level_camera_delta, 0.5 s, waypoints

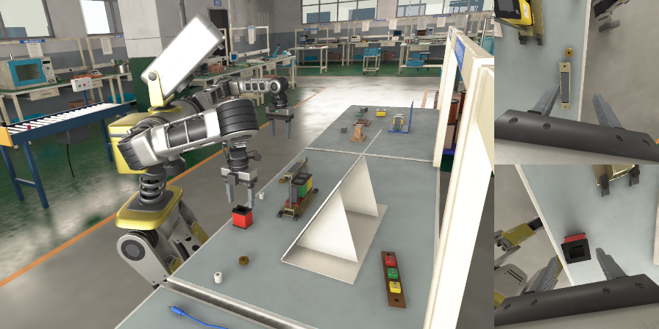R -52 523 983, 0 100 0, 83 0 -56, 71. L 115 420 1365, 0 100 0, -78 0 62, 64. Base. Camera 612, -2 37 93, 100 6 0

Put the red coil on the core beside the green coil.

R500541501 L500500500 B500500500
